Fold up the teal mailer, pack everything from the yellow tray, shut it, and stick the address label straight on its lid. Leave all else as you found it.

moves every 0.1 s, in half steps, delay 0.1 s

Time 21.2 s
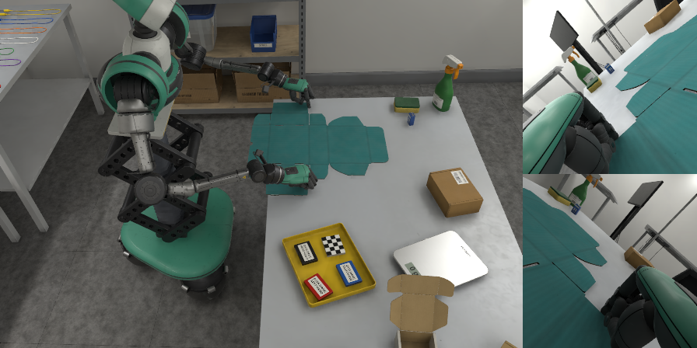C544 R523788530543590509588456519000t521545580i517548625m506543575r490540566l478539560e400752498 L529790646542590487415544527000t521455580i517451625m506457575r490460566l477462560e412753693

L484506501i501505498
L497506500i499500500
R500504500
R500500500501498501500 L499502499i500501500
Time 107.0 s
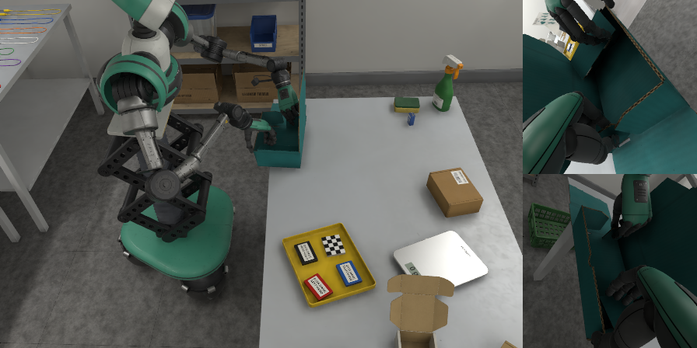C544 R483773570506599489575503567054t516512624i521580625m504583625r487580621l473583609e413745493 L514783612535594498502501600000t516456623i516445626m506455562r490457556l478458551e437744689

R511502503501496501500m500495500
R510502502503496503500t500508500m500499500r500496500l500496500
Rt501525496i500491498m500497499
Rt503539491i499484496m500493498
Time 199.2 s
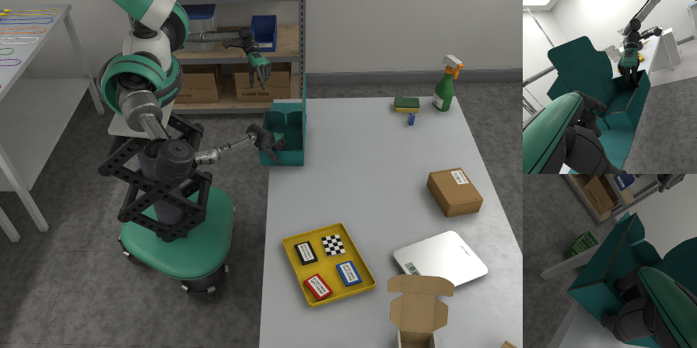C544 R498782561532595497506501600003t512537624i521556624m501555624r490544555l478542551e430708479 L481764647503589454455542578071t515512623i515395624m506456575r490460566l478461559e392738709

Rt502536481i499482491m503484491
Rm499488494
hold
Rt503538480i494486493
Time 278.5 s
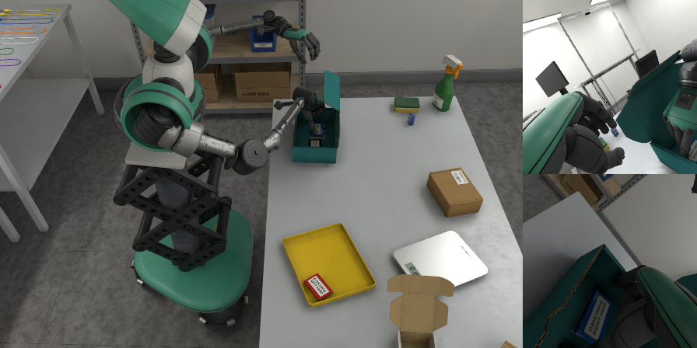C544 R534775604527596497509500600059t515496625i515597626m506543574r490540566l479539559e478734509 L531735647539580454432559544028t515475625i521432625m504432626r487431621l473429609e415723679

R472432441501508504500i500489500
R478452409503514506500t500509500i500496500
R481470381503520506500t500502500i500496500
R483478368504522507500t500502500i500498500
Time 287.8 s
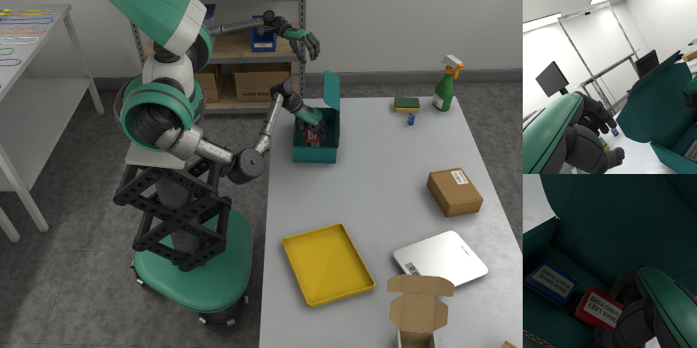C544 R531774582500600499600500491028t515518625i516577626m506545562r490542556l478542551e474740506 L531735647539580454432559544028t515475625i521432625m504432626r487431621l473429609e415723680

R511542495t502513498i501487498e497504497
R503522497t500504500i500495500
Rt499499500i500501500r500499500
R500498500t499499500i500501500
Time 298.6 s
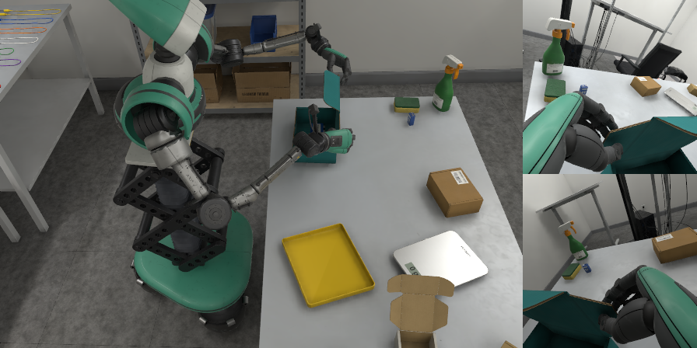C544 R551746550509553584599500489009t515535624i521559625m504560625r488559622l472560610e452749469 L558748628491553416401500510014t515468625i521439626m504440626r487438622l473436609e456735664

Rt500504500i500494500m500495500 Lt499495500i500506500m500506500r500505500l500505500
Rt500504500i500495500m500495500r500495500l501496500 Lt499495500i500506500m500506500r500505500l500505500
Rt500504500i500495500m500495500 Lt500495500i500506500r500505500l500505500
Rt500506498i500497498m500499499r500495499l500496500 Lt500495500i500505500m500502499r500505500l500505500
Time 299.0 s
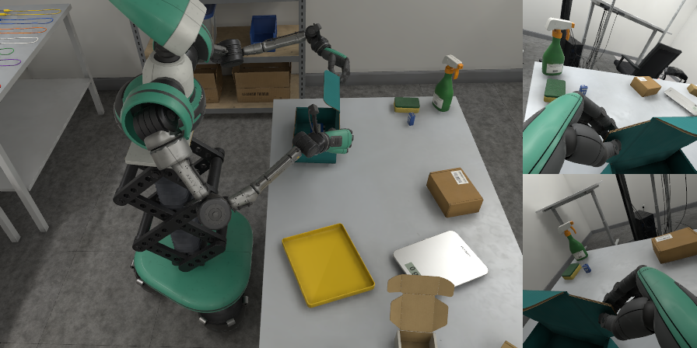C544 R551746550509553584599500489001t515537625i521553626m504554626r487553622l472554610e452749469 L558748627491553416401500510002t515463625i521446626m504447626r487444622l473442609e456735664

Rt501517493i499492496m500497497r500497498 Lt501494498i500504498m500503498r500507500l500508500
Rt503527487i499488493m500495496r501496498 Lt502483493i499508496m500506497r500507500l500507500
Rt503527487i499487494r501496498 Lt503474487i499513493m500509495r501504498
Ri499485494m501494497 Lt503472486i498514493r501505498
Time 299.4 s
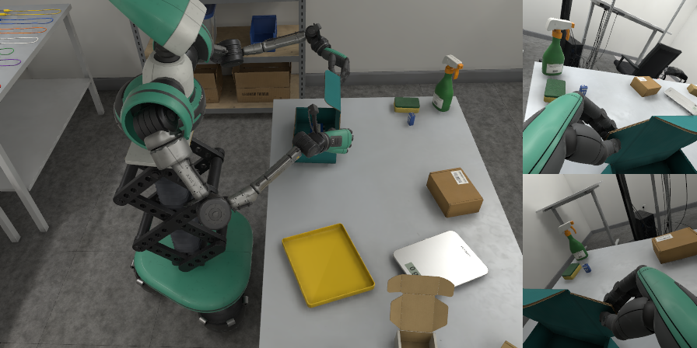C544 R551746550509553584599500489000t516540624i521553625m504553624r487552622l472550610e452749469 L558748627491553416401500510000t515461624i521448625m504448625r487450623l473450609e456735664

R494500503500516500500 L493500501500482500500t503472487i498515493m501508496
R485500511500540500500 L482502501500452500500r501503498
R480498516500554500500t502525488i495485493 L472504496500436500500r501505498
R480498519500558500500 L471504492499438501500
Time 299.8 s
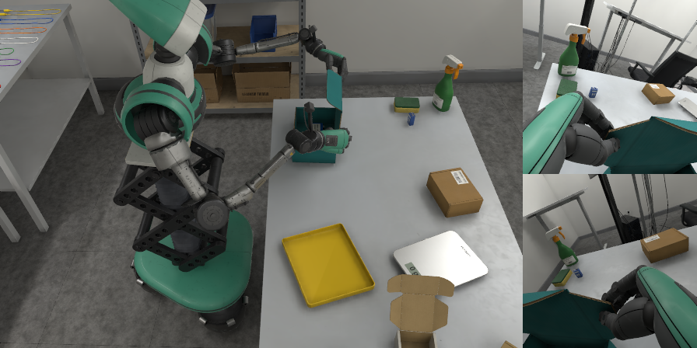C544 R550747550524553581596500472000t517540624i525552625m505552624r488552622l472550610e449752472 L557748628509554416401500489000t515461624i517449625m504449625r487450622l473451609e448736667

R487500521500556500500 L475504485499442501500r501504498e428480532
R491502522500552500500e483528573 L480506478499446501500e448512502
R491504525500548500500e505510550 L482506475497450500500
R492504529500548500500e524500540 L485506475497450500500
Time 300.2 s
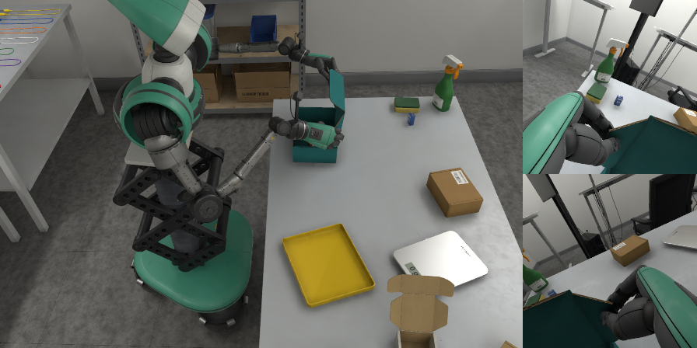C544 R548746552552553567579499439000t514541623i517553625m504553624r487551622l472550610e442760488 L553748626541554426412501452000t515460624i517448625m504449625r488451621l473451609e432734673

R497506535501546501500e537492542 L488506473499450501500t502474488r500502499
R502506540501542501500e545486545 L490508469499452501500
R503506541500538500500t504524489i503483492e542484554 L493506466497456500500
R501506542500536500500e532486566 L494506464497460500500i503517493r500501500
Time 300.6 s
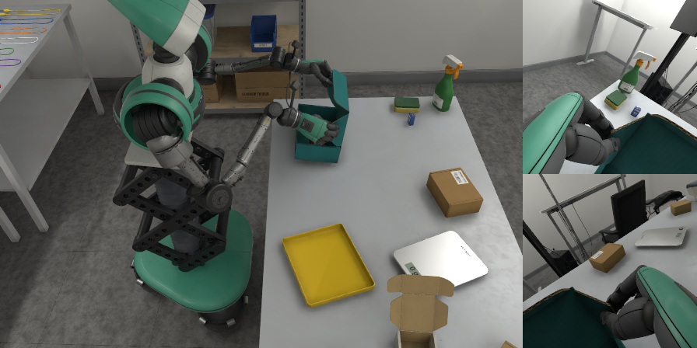C544 R547746557570553548556500417000t515541623i517553625m505552624r488550621l472550610e449759495 L551748622563553444433501426000t515460624i517447625m504449625r488452620l473451609e428750658

R503504544501534501500e527484573 L494506462499462501500
R502502540501528501500i500482492m500496499e528480562 L495504466499466501500
R501502527500516500500t500524489i499483493 L498504474t500473487m501507497r501501500
hold
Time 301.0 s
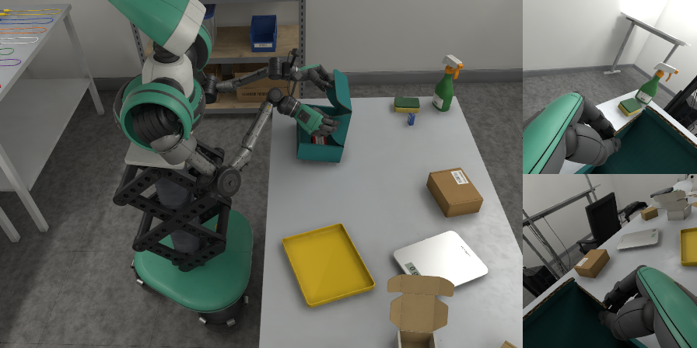C544 R548746563580552530536500407000t517540624i520555626m504553624r488548620l472550610e455756508 L550747617576553462455501411000t516461624i516447625m504449625r488452621l473451609e431760642

R501502510i500481492 L502506490
Ri503480491m500494497
Ri502481492
R497500508t499523489i499482492 L499506490t499473488i503518492
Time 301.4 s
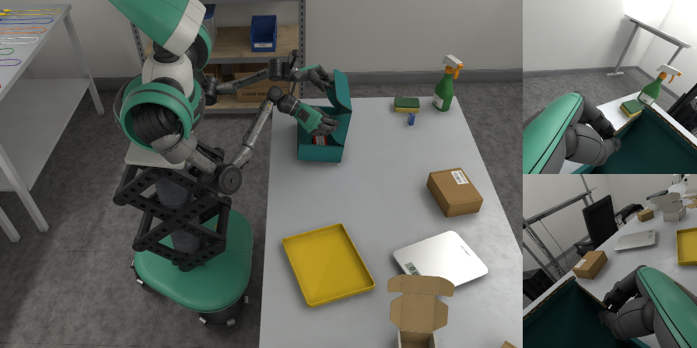C544 R548746563580552529534499406000t517541624i520555626m504553625r488548620l472550610e456755510 L550747617576553463456501410000t516461624i516447625m504448625r488453621l473451609e431761640

R491502508i501480492m501495498e505498490 L493506490
R487504509i501481492m501494498e509496483 L489506491
R487500509t498523489i497482493m501495498e510496485 L489504491t497474488i500517493r500501499
R485498511e505498490 L486502491
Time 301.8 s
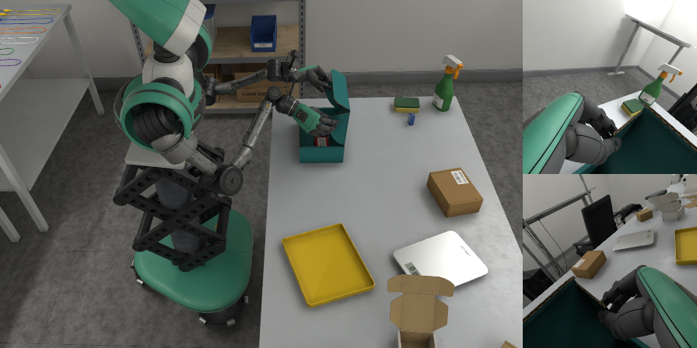C544 R546746563580552529534500406000t519540624i525556626m504552625r488548620l472550610e456755508 L548748617576553463456501410000t516460624i520446626m504448626r488453621l473451609e430761640

R484498509 L486502491
R487498509t499523489i500479490m500494497 L489502491i502520491
hold
Ri501480492m500493497 Li502519492
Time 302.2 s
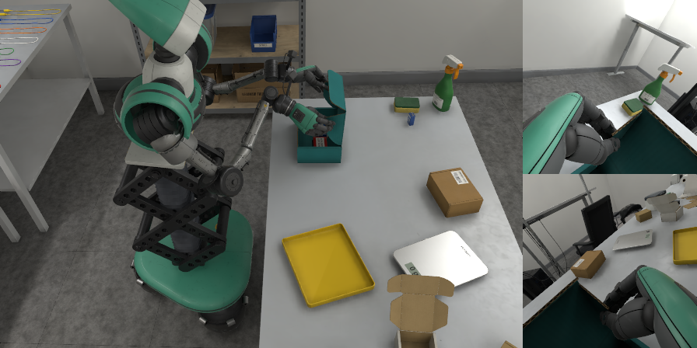C544 R544746563580552529534499406000t516541623i521556626m504554625r488548620l472550610e457755507 L546748617576553463456501410000t515460624i520446626m504448626r488453620l473451609e427761640

Rt497523489i497482492 Lt496474487i499516493
L499500490
Ri499480491m501495497 Li500518492
Ri501478490m501494497 Li498515494
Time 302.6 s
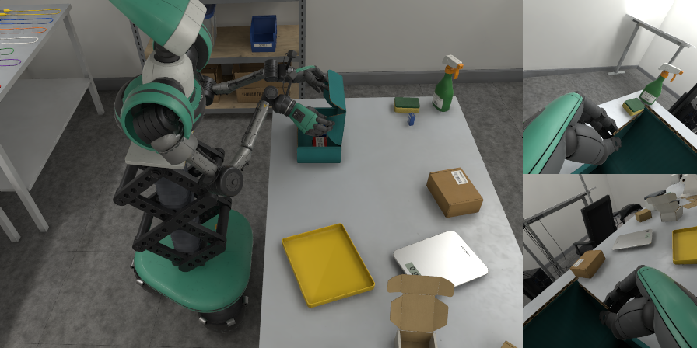C544 R544746563580553529534499406000t516541623i518556626m503554625r488548620l472550610e457755507 L546748617576553463456500410000t516460624i522446626m504448626r488453620l473451609e427761640

hold
Rt500517493i503481493m500494498 Lt496481492i499511496m500506497
R498500504501492501500t500506498i500494498m500498499 L500500494500506500500t499493498i501505499m500503499
R497500500501488501500t500499500i499500500m500501500r500501500l500501500 L500500500499510501500t500501500i502500500m501500500r500499500l500499500
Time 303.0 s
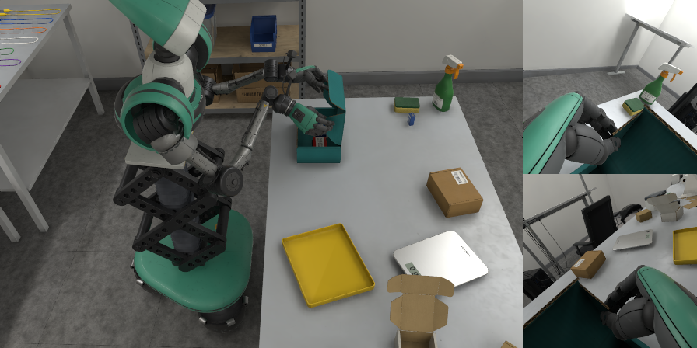C544 R544746564580552529535499406000t514541623i516556626m504554625r488548620l472550610e457755507 L546748617576553463455501410000t516460624i520445626m504447626r488453620l473451609e427761640

R497500491501484501500t500499500i500501500m500502500r500502500l500502500 L501500507499516501500t500501500i501499500m501499500l500498500
R498498483501478501500t500499500i499502500m500503500r500503500l500503500 L499496517500522500500t500501500i501499500m500498500r500497500l500497500
R493492466500470503500t500498500m500503500r500503500l500503500 L496490534500532500500t500502499i500498499m500497499r500497500l500497500
R489482450499460501500t500495500i500505499m500506500r500508500l500507500 L491480549500540500500t500505499i500494499m500493499r500492501l499493500
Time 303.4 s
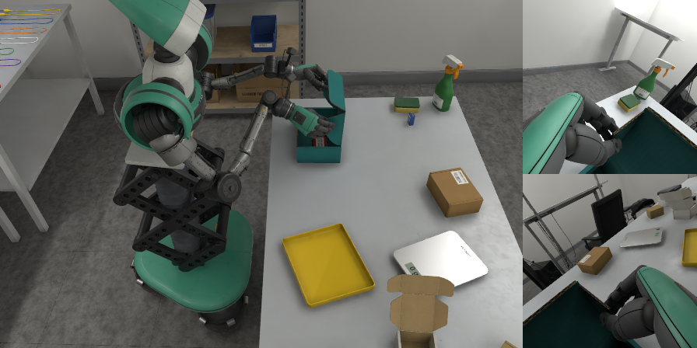C544 R543746561576553539546500411004t515539624i516559626m503557626r488551620l472552610e455756501 L546748619571553454445500416003t516462625i522443627m505446626r488451620l473449609e426759646

R485468440497454500500t500488500i500511499m500509499r499515501l500516500e480488382 L490470559503546500500t499511500i500489499m500488500r500486501l499483500
R486462439493450501500t500484501i502513500m500511500r500520501l500519500e483474376 L491462561507550502500t499515501i500486500m500486500r499481501l499480500
R497462450484444501500t500481501i502515500m500513500r500520501l500518500e498456387 L501462548516556502500t499518501i500485500m499483500r499479501l500484501
R511466468476438503500t501482500i504516500m501515500l501517500e515440401 L513464529524562499500t499518500i499484500m499483500r499480501l501485500
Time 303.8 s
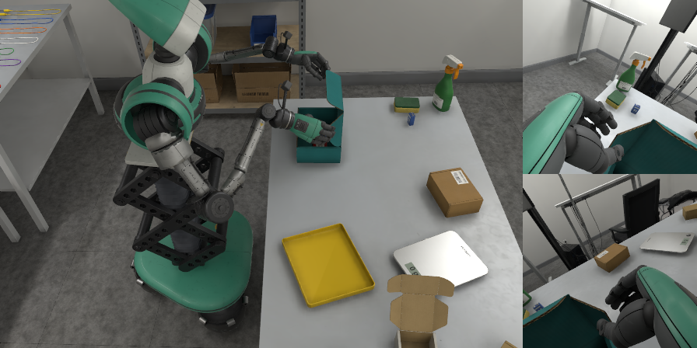C544 R540740551559555559572497431028t514526624i517570626m503567625r488568621l472570610e451754479 L544742630552556435421502439028t516475625i522431626m505432626r488435621l472431609e420743667

R523470484470434503500m501514500r500512500l501513499e532428418 L525468512531566498500t500512500l501489500e553362571
R530472491466434502500i503506500l501508499 L531472504534566498500m500493500r500492500l500490499
R530478494469440502500t500498500m500504500 L528476507531558498500
R526480495472448502500 L522478506527550499500e567500489
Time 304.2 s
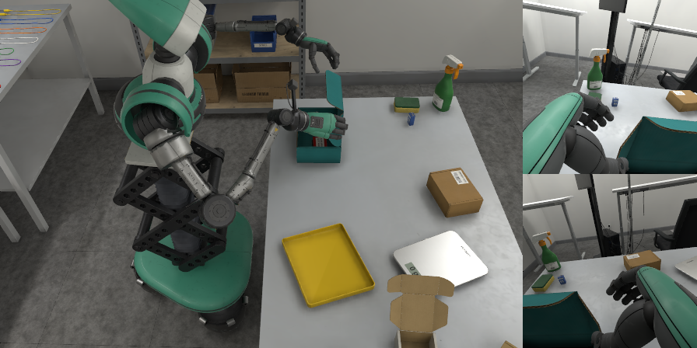C544 R543734548529570565595487471056t515511624i520583625m504582625r488582621l473585609e456741462 L548736632522570432402512482057t515489625i521417626m504418626r487418622l473417609e430715682

R523482498474452502500l500501500 L518482502524546499500e572550468
R525482501473448501500 L521482496528552498500l500499500e592558452
R530478502467440500500 L527482494534562495500e611532446
R531478507462434494500 L530478485539566489500
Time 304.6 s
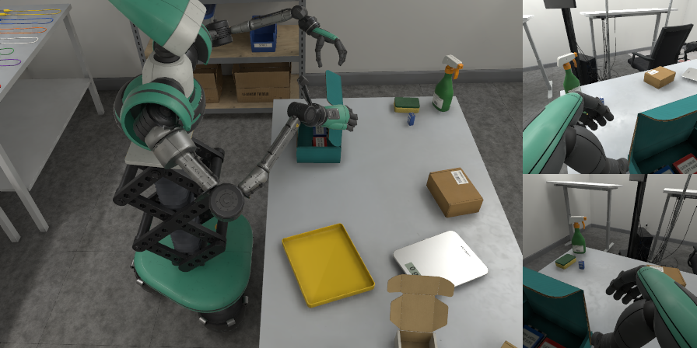C544 R547731547506582557599486510057t515511624i521583626m504583625r488583621l473586609e464729459 L551733633500582442403513519057t515489625i521417626m504417626r487417622l472415609e445720677

R528482515460436483500 L526480478540564479500
R523490525460444469500 L521486472538556464500
R517498536460452455500 L514496465536548450500
R514506542462456442500 L511504459533542439500
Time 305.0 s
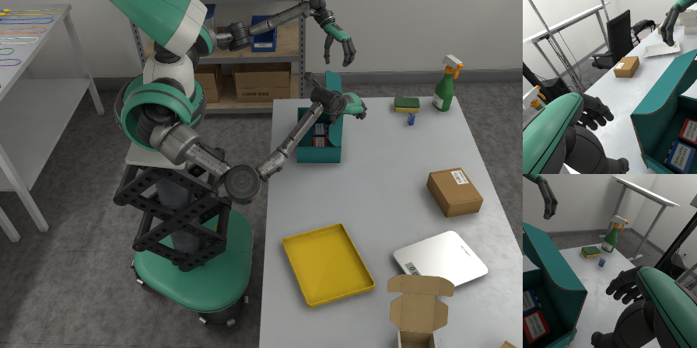C544 R553729550500595532583482553057t515511624i521583626m504583625r488583621l473586609e475719466 L557730629496595468423518562057t515489625i521417626m504417626r487417622l472414609e463720668

R513512543464458435500 L509512456531542433500
R509512533473468448500 L507510463520532445500
R505506517487484474500 L503506480509516472500
L502500496503504492500
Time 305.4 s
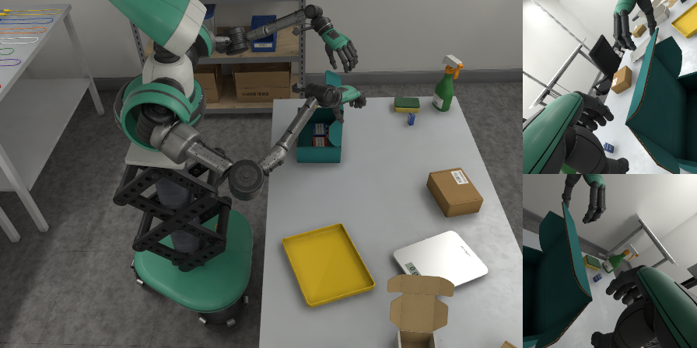C544 R557730557531594514556470577057t515511624i521583626m504583625r488583621l473586609e478719469 L559732622529594483452530582057t515489625i521417626m504417626r487417622l472414609e461724668

hold
R499500499500500500500
hold
R497508506 L497508494
R494524514500502500500 L498526486500502500500
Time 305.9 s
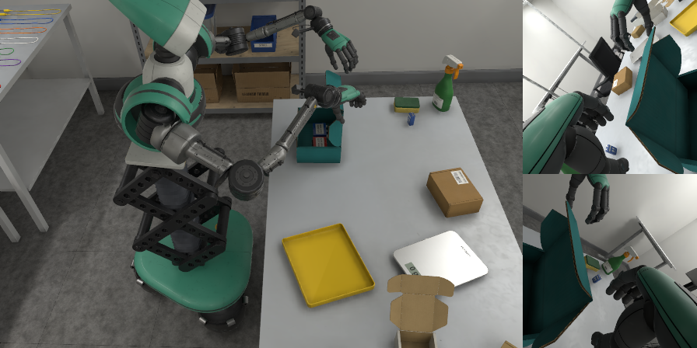C544 R557731557532594514556470577057t515511624i521583626m504583625r488583621l473586609e478719469 L560732622530594483453530583057t515489625i521417626m504417626r487417622l472414609e461724668

R491538522500504500500 L495538477
R489540524501508499500 L492540477499498501500
R485532522501514499500 L488532476497492500500
R481522523503520497500 L480524475497484497500
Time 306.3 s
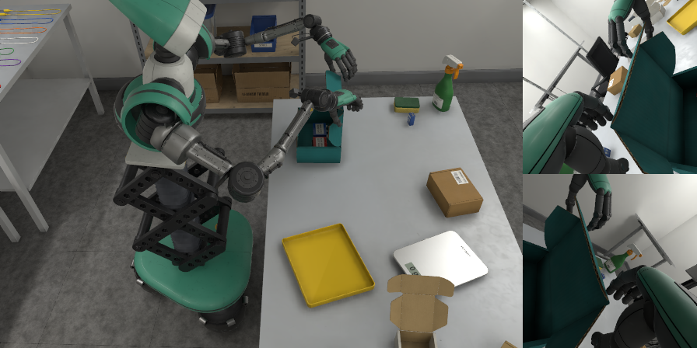C544 R555738561532594513559469575057t515511624i521583626m504583625r488583621l473586609e477722471 L558740618530594483452530582057t515489625i521417626m504417626r487417622l472414609e459727667

R474512527506522495500 L471514475495480494500
R469508532507520493500 L467508473490480493500
R465508530510510490500 L463508475488490493500
R461512528513496488500 L458512476486504491500
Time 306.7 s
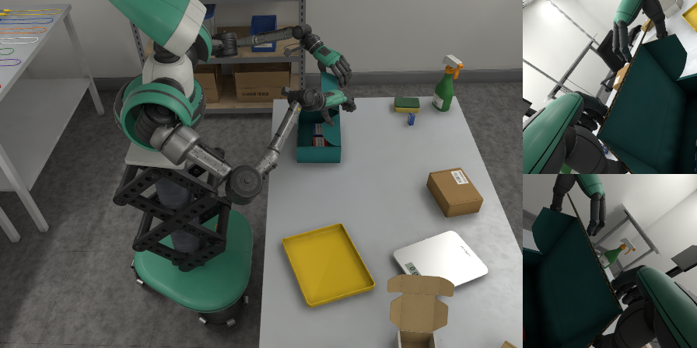C544 R550740566538592512567464565058t513510624i521583626m504583625r488583621l473586609e475728473 L553742613536592483443536574059t514491625i521417626m504417626r487417622l472414609e451729670

R457516521515484486500t503502500 L454516483482518489500t502498500
R454520515516476485500 L452520490481526488500t503497500
R460518510513478488500t505503501 L462518497483522491500e460518499
R477510505509486495500t506504501 L480510499490512495500t505496500
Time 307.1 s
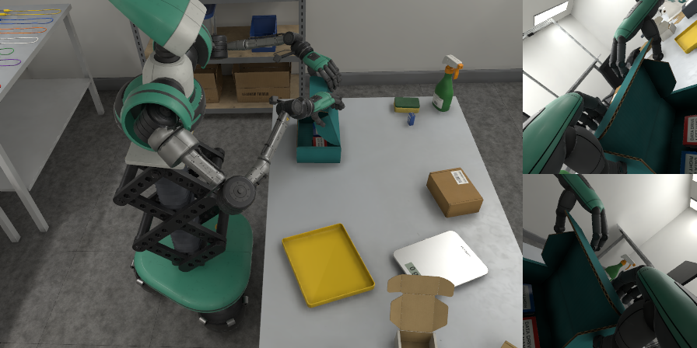C544 R542743571544586525556451567059t512509624i521583626m504583625r488583621l473586609e469734470 L544745610540586468455549575059t512491624i521417626m504417626r487417622l472414609e441732672

L494502500t504496500i500502500m500501500r500504500l500505500
Rt504502500r500499500l500498500 Lt503492500i500504500m500503500r500506500l500506500
Rt502506500i500497500m500499500r500495500l500494500 Lt503490499i500505499m500503499r500505500
Rt502510500i500495500m500497500 Lt502493500i500504500
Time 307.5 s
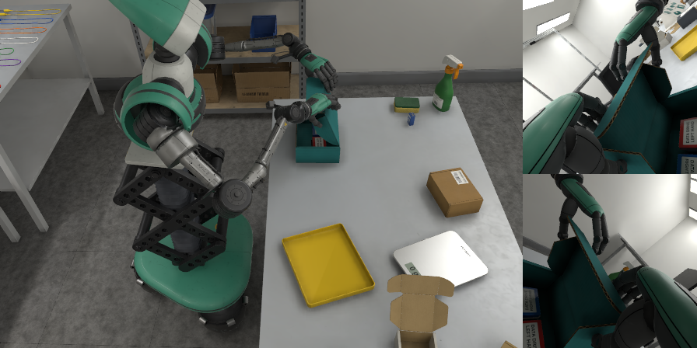C544 R540744571544585529553449568059t514509625i521583626m504583625r488583621l473584609e467734467 L543746610540585465458551575056t513489624i520418626m504419626r487421622l472419609e438733672

Rr500496500 Li500504500m500502500r500503500l500503500
Rt502508500r500497500l500498500 Lt501498500i501503500
Rt501504500m500498500r500497500l500497500 Li501502500
Rt501502500i500497500m500499500 Lt501499500
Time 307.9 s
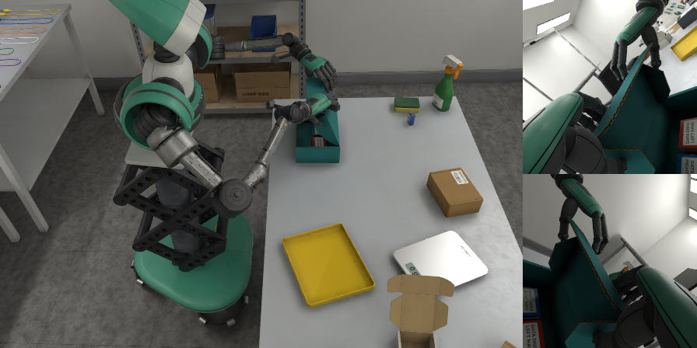C544 R540744571544585529553449568052t514513625i521581626m504580625r488577621l473579609e467734467 L543746610540585464458551575053t514488624i521419625m504421625r487424622l472422609e438733672

Rt500501500i500498500 Lt501499500m500499500
Rt500500499m500501500 Li500501500
hold
Ri500499500 Lt501499500
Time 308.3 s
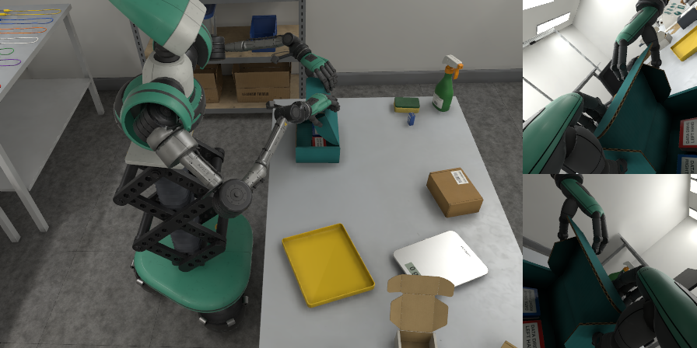C544 R540744571544585529553449568055t514511624i521581626m504580625r488576622l473577609e467734467 L543746610540585464458551575055t513489624i521419625m504420625r487425622l472423609e438733672

Rt501502500
hold
hold
hold
